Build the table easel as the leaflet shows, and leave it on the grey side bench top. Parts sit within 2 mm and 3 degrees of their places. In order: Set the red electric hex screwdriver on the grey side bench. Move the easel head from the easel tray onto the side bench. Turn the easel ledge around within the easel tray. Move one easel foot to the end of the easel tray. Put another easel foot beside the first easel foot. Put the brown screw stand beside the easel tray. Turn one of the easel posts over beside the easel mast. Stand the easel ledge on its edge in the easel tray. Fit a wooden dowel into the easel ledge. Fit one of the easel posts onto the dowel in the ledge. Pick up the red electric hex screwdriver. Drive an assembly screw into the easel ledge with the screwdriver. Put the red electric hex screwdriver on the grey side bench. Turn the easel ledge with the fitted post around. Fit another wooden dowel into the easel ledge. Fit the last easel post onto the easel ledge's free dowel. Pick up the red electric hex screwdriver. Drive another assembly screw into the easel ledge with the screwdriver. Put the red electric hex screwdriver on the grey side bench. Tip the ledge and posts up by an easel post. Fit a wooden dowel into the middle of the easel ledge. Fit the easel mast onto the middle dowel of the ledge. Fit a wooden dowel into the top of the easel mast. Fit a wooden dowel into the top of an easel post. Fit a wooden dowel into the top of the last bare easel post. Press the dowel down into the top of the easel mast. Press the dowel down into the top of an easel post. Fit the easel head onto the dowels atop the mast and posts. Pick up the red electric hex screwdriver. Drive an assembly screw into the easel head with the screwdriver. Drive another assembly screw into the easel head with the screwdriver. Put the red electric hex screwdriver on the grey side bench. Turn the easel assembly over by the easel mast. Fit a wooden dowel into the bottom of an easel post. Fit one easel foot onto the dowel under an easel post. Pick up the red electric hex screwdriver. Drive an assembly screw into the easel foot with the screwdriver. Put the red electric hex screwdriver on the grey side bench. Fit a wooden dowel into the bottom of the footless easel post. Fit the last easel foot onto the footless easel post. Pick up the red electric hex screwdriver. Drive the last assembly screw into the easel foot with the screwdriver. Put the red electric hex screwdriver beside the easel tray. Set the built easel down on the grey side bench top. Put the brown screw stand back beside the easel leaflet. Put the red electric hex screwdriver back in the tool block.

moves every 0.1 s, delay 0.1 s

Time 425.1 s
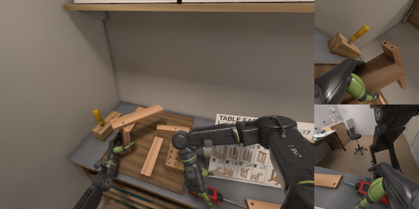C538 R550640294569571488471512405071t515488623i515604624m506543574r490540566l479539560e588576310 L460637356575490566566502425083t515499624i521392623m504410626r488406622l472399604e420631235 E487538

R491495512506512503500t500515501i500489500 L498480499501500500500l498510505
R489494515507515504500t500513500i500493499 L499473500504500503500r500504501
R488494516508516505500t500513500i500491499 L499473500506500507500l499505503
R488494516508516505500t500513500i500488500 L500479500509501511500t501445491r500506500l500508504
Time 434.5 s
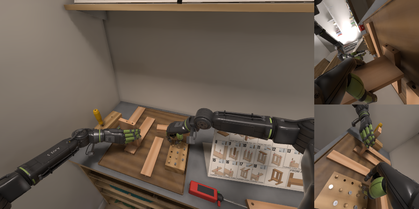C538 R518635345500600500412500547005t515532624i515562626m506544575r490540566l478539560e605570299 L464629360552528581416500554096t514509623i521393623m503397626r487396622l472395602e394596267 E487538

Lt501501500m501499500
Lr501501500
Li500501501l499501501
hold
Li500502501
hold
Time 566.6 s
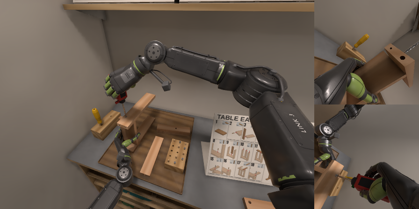C538 R461569356457572554428510431035t513519625i520569624m504570624r485570621l471569609e565543320 L462633362543497590590501457087t515505624i521396625m504411627r487407623l470404607e432632241 E487538

R501508501
hold
R501508501 Ll501503501
hold
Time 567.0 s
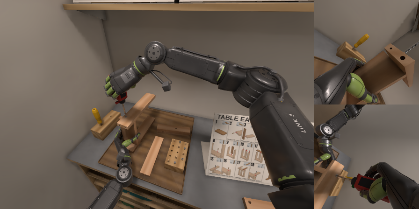C538 R461570356457572554428510431035t513519625i520569624m504570624r485570621l470569609e565543320 L462633362543497590590501457087t515505624i521396625m503411627r487407623l471404607e432632241 E487538

R500508502
R500508502
hold
R502508502
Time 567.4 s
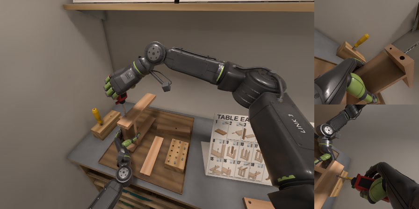C538 R461570356457572554429510430035t512519624i520569624m504570624r485571621l471569609e565544320 L463633362544497590590501456087t514505624i521396625m503411627r487407623l472404607e432632241 E487538

Lt500448497l499504502
hold
hold
R501505502m500487497l503496500 Ll500506502
R501502502
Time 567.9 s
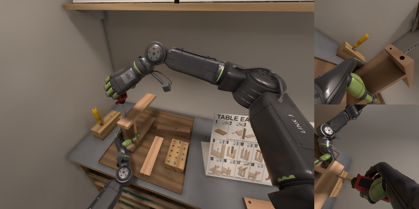C538 R461570356456572554429509430035t512519624i520569624m504570624r485571621l471569609e565544320 L462633362543497590590501457087t514505624i521397625m503411627r487407623l471404607e432632242 E487538

hold
R501502502500505500500 Lt501447497i499521504m501515497l500502501
R502502502500501500500
R502502502500497500500
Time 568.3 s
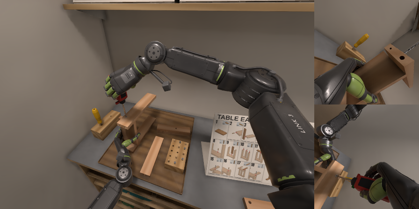C538 R461570356456572553430509429035t513519624i520569624m503570624r485570621l471569609e564545320 L463633362544497590590501456087t514505624i521397625m503411627r487407623l471404607e432632241 E487538

R502502502500495499500 Ll500506502
R501503501500495499500
R500503500r502492498l502499499
R500503500499502500500 Ll500502501
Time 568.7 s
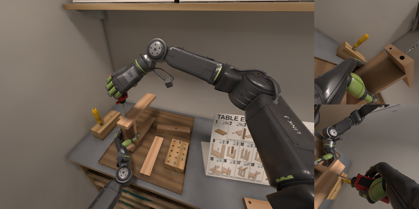C538 R461569357450572548439510422035t516520624i520570625m503570625r485569621l472567609e563547321 L462633362543497590590501457087t515505624i520397625m503411627r487407623l471405607e432632241 E487538

Rt513560462i500470489
Rl501498500
R499503499499502500500t513558465i500472489m500488496l500498500 Ll500506502
R500502500499498500500t512554470i500474491m500489497r501493498
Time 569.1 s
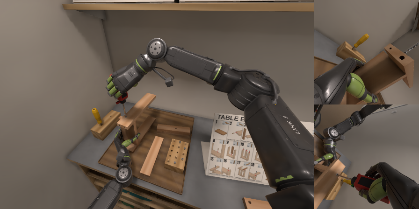C538 R462569357450572548439510421035t516520624i520570625m503570625r486569621l473567609e562547321 L462633362543497590590501457087t515505624i520397625m504411627r487407623l471404607e432632241 E487538

R501500500499495500500t512552473i500476492m500490497r501494499l500499500
R500498500499494500500t511549476i500477493m501491498l500501500 Ll499502501
R500496499499494500500t510547478
R500493499499495501500t508545479i500476493l499500500
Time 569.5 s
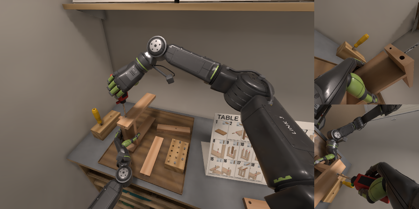C538 R462569357446573542448511415035t520522624i521572626m503571625r487569622l473568609e559547321 L462633362543497590590501457087t515505624i520397625m504411627r487407623l470404607e432632241 E487538

R499490498499497501500t507543481l500499500 Ll500505502
R499485497r500494498
R499482497t503542482i499476493
R501486497t500540483i499474492
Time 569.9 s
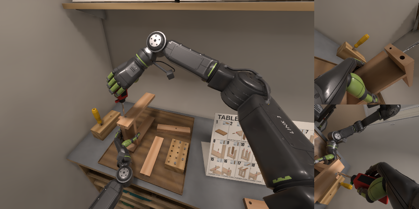C538 R462564357444573540451510414033t527524623i521575626m503570626r487565621l473567609e558546321 L463633362542497591591501458087t515505624i520397625m504411627r487407623l470404607e433632240 E487538

R501493499e498495500
R500496499t495538484i499472492r501497500e498496500
Re499499500
Rt493538484
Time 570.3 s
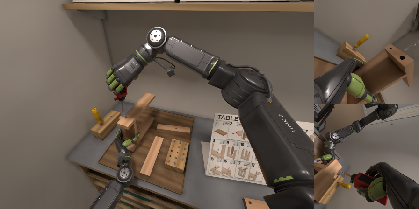C538 R462563357444573540450509414034t526524623i521575626m503571626r487566622l473567609e558545321 L463633362542497591591501458087t515505624i520397625m504411627r487407623l470404607e433632241 E487538

hold
Rt493538484m501490496
Lt499447497l500505502
R502498499t493538484i499473492r501493498
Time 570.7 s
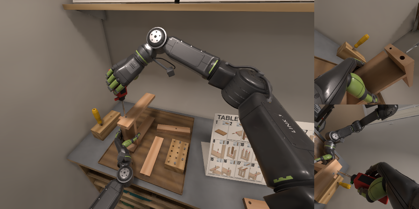C538 R462563357444573540450509414035t522524624i521575626m503572626r487568622l473567609e558545321 L463633362542497591591501458087t515505624i520397625m504411627r487407623l470404607e433632241 E487538

R509493497499499498500
R518489494497498495500
R527491490496498491500t494538484m501488496
R534499485495498488500e514489496
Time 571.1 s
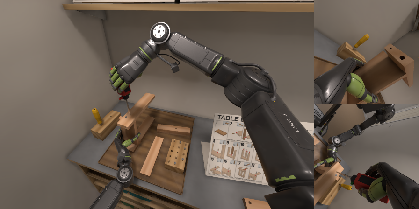C538 R469561355449578536453510412035t519523624i521574626m503572626r487569622l472567609e560542320 L463633362542497591591501458087t515505624i520397625m504411627r487407623l470404607e433632241 E487538

R535512479494497487500t494539484i499475493l501500500
R532524475493497488500l501499500
R530531474493497488500t495540484l501498500
R530532473494497487500i499477493
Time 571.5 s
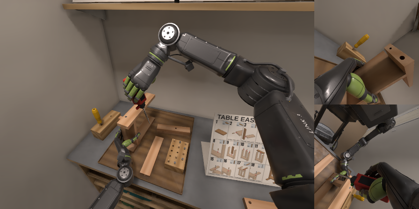C538 R484570345463589527459510410035t516521624i521572626m503571626r487569622l472568609e570543318 L462632362542498591591501458087t515505624i520397625m504411627r487407623l470404607e432632241 E487538

R530532473494497487500e519507496
R529532473494498488500e519506495
R529532473494498488500
R529532473493497487500
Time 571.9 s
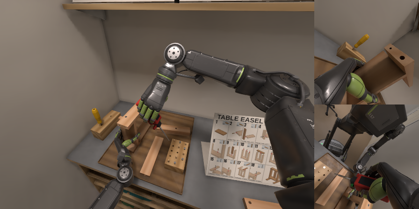C538 R498586333480596518464509407036t515521624i521572626m503571626r487570622l472569609e579547316 L462632362542498591591501458087t515505624i520397625m504411627r487407623l470404607e432632241 E487538

R529532474493497487500
R529532474493497487500
R529532475493497486500e509509497
R528533476493496485500e506509498
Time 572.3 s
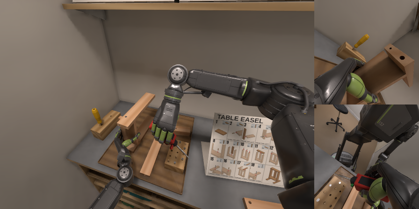C538 R512601322500600507470506405036t515521624i521572626m503571626r486570622l472569609e584552315 L462633362542498591591501458087t515505624i520397625m504411627r487407623l470404607e432632241 E487538

R528533477493497485500e503510499 Lt498447497i501521504l500506502
R527534476492497485500e501513500
R526533478492496484500e498514501 Ll500505502
R526533479492496484500e495515502 Ll500502501
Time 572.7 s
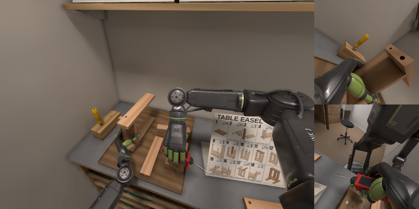C538 R525617312523597496476501403036t514521624i521572625m503571626r486570622l472569609e585558314 L462633362542497591591501458087t515505624i521397625m504411627r487407623l471404607e432632241 E487538

R525533481492496484500t498541483i500479494m502489495e495514502
R525532481492496484500 Ll500506502
R525532481493497483500
R524532481493497484500 Ll500504502
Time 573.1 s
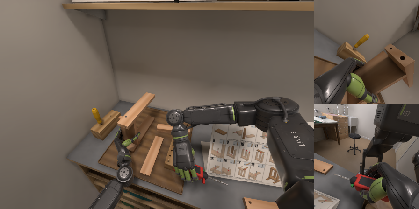C538 R538631304547587486481495402036t514520624i523571625m504571625r487570622l473569609e582565315 L462632362542497591591501458087t515505624i521397625m504411627r487407623l471404607e432632241 E487538

R523531482493496485500 Ll500502501
R522529483493497486500i498481494m501490496
R515526487495498490500e490517500 Li499521504l500505502
R508522493498498495500e491513500
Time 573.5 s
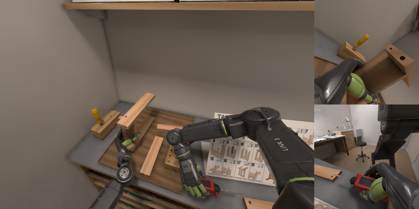C538 R547645297564575480483489402036t513520624i522571625m504571625r487570622l472569609e578574315 L462632362542497591591501458087t515505624i521397625m504411627r487407623l471404607e432632241 E487538

R503517497500499498500e492510500
R500513498500500499500
R499508499
R499505499t500542484r502491497
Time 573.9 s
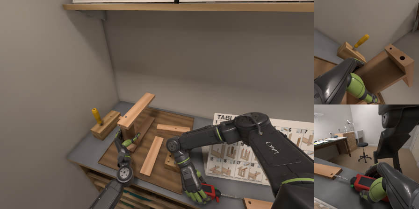C538 R548651297566573481484488402036t514520624i522571625m504571625r487570622l473569609e575578315 L462633362542497591591501458087t514505624i521397625m504411627r487407623l471404607e433632241 E487538

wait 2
Ri499479494m500489496r501492498l500497500
hold
R500498499500500500500
hold
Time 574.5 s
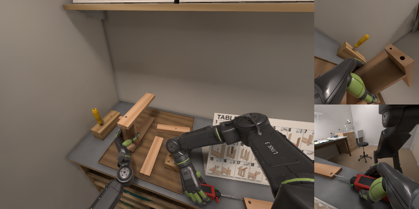C538 R548651297566573481484489402036t515521624i523572626m504571625r488570622l473569609e575578315 L462633362542497591591501458087t514505624i521397625m504411627r487407623l471404607e433632242 E487538

hold
hold
R499498499500500500500
hold
hold
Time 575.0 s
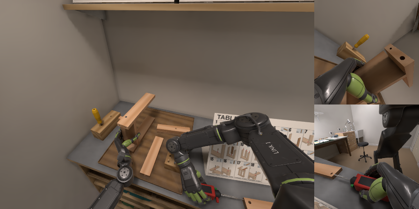C538 R548651297565574482485489402036t515521624i522572625m504571625r488570622l473569609e576578315 L462633362542497591591501458087t514505624i521397625m504411627r487407623l471404607e432632241 E487538

hold
R499498499500500500500
hold
hold
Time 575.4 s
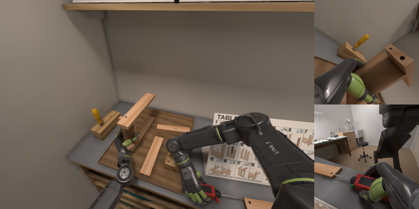C538 R548651297565574482485489402036t515520624i522571625m504571625r488570622l473569609e576578315 L462633362542497591591501458087t514505624i521397625m504411627r487407623l471404607e432632241 E487538

hold
Rt500541484r501492498 Lt500447497l499505502
R499499499t499524493i499488497m500494498r500496499l500498500
Rt500502500i500499500m500499500r500499500l500499500
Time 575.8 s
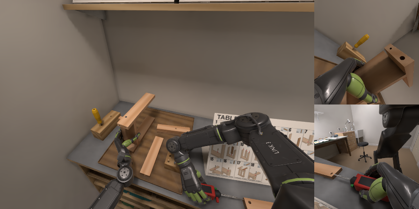C538 R548651297565574482485489402036t515520624i522572625m504571625r487570622l473569609e576578315 L462633362542497591591501458087t515505624i521397625m504411627r487407623l470404607e432632241 E487538

Rt500498500i500502500m500502500r500502500l500502500
Rt500497500i500504500m500504500r500504500l500504500
Rt500492500i500509500m500509500r500510500l498513500
Rt500489500i499513500m500512500r500512500l500512500
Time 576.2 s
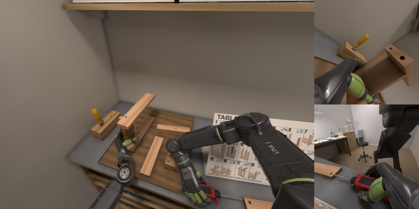C538 R548651297565574482485489402046t515515624i522577626m504576626r487575622l472575610e576578315 L462633362542497591591501458087t515505624i521397625m504411627r487407623l470404607e433632241 E487538

Rt500493500i499507500m500507500
Rt500498500l501505500
Rt500501500i499498500
hold
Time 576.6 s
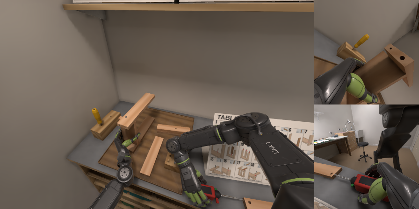C538 R548651297565574482485489402060t515509624i521584626m504584626r487584622l473586610e576578315 L462633362542497591591501458087t515505624i521397625m504411627r487407623l470404607e433632241 E487538

Rt500501500
hold
hold
hold
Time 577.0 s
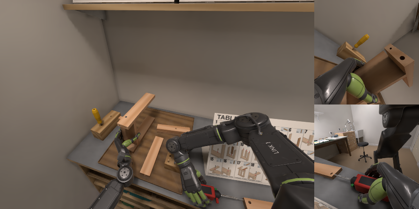C538 R548651297565574482485489402058t515510624i521583626m504584626r487584622l473586610e576578315 L462633362542497591591501458086t515505624i521397625m504411627r487407623l470404607e433632241 E487538

R500499499 Lt499463501i500515503m500510498r501506500l500503501
Lt499489502i500504501m500503500r500502500l500501500
Lt500501500i500499500m500499500r500499500l500499500
Lt500502500i500498499m500497500r500496500l500498499
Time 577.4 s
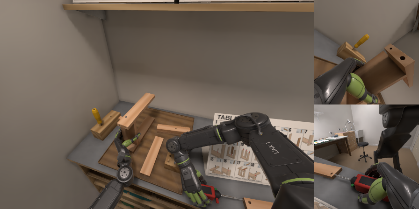C538 R548651297565574482485489402058t515510624i521583626m504584626r487584622l473586610e576578315 L462633362542498591591501458091t515509623i521396625m504410627r487407623l471404606e433632241 E487538

Lt500502500m500493500r500493500l500496498
Lt500503500m500482499r500489500l500492496
Lm500485499r500491499l501494497
Li500498499m501493498
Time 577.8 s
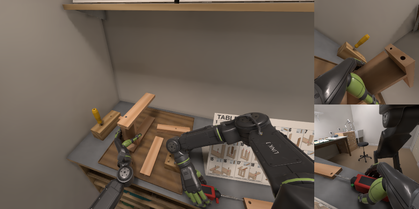C538 R548651297565574482485489402058t515510624i521583626m504584626r487584622l473586610e576578315 L462633362541498591591501459096t515516622i521396625m503394626r487395623l471396603e433632241 E487538

Lt500496501
Lt500496501
Lt500496501
Li500497499
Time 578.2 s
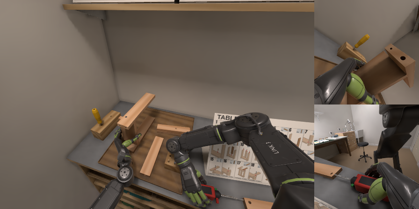C538 R548651297565574482485489402058t515510624i521583626m504584626r487584622l473586610e576578315 L462633362541498591591501459096t515513622i521396625m504394625r487394622l472396602e433632241 E487538

Lt500497501
hold
Lt500498500
Lt500498500i500501500
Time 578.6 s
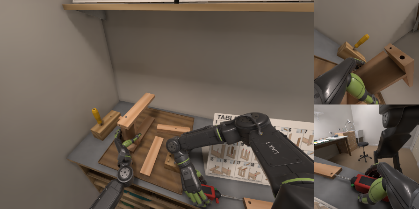C538 R548651297565574482485489402058t515510624i521583626m504584626r487584622l473586610e576578315 L462633362541498591591501459096t515511623i521393624m504394625r487394622l472396602e433632241 E487538

hold
hold
Lt500499500i500499500
Lt500497500
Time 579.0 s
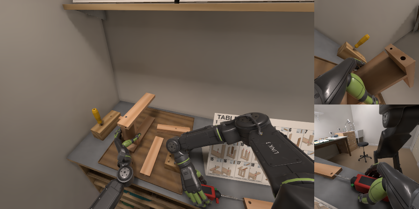C538 R548651297565574482485489402058t515510624i521583626m504584626r487584622l473586610e576578315 L462633362541498591591501459096t515510623i521396625m504394625r487394622l472396602e433632241 E487538

Li500498499
Lt500500501i500499500
Lt500503501
Lt500503500
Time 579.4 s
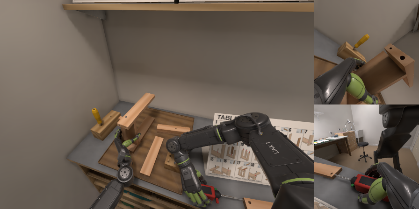C538 R548651297565574482485489402058t515510624i521583626m504584626r487584622l473586610e576578315 L462633362541498591591501459096t515511623i521394624m504394625r487394622l472396602e433632241 E487538

Lt500501500
hold
R499497499 L498498497
R499490499500501500500 L494496489
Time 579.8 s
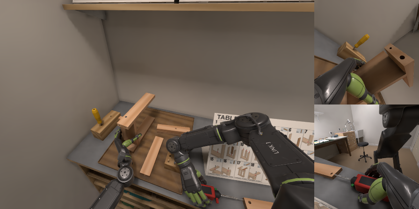C538 R548651297565574482485489402058t515510624i521583626m504584626r487584622l473586610e576578315 L462633362541498591591501459096t515514622i521394624m504394625r487394622l472396602e433633241 E487538

R499482500t500493500i500508500m500507500r500507500l500505499 L490494480
R497473502500502500500t500488500i500512500m500512500r500512500l500508498 L488492472
R493467505501504500500t500490500l500508497 L486491468
R484466512504509501500l499505498 L484491468
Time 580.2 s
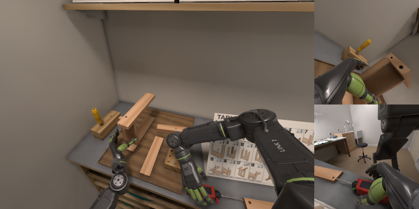C538 R547640298564574480481489402079t515500625i521594626m503594626r487595622l473593608e579573315 L457630351541498591591501459096t515512623i521394624m504394625r487394622l472396602e427634230 E487538

R476466520506513502500e499480504 L482489469t500495501i500509501m500506500r501504500l500503502
R472465524507516502500l499503499e496477505 L476484474
R470464525508517503500 L470478478500501500500t500492501m500506500r500504500l500503502
R469463526508517503500 L463474479500502500500t500496501m500501501r500506500l501504502e459485481
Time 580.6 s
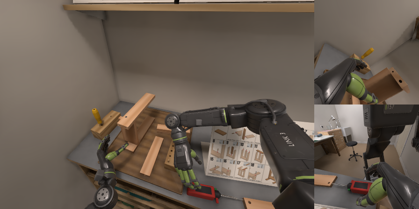C538 R535626308556579474460498408082t515498624i521595626m503595626r487596622l472596607e578563317 L447624339542498591591501458090t515506624i521403625m504400625r488398622l472399604e417631219 E487538

R470464525508517503500 L459471478500503499500t500484502i500508501m500505500
R470464525508517503500 L458469478t500498500i500502500m500501500l500502501
R470464525508517503500 L460469479500502500500t500486501i500507501m500504500
R471464524508517502500e489478503 L465474481500502500500t500506499i500496500m500501500
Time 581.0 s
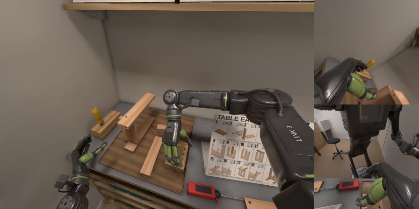C538 R522610319545584470438506422082t515498624i521595626m503595626r487596622l472596606e576556318 L430611330545499589589500455077t515497625i521408626m504403625r488403622l472402606e397620210 E487538

R471463525508518503500 L470477484500502500500
R471464525508517503500 L478482488
R471465525508517503500 L486487492
R471464524508517503500 L491492495500500500500
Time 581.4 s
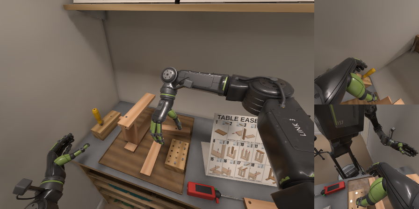C538 R508595331534589470419512443082t515498624i521595626m504595626r487596622l472596606e571547319 L420604325547499588588499453084t515502625i521404626m504404625r488403622l472402606e386609204 E487538

R473466524508517503500e486480500 L495495496
R474472523508516503500e485482500 L498497497
R476478523508516503500e486486500
R477484524508516503500
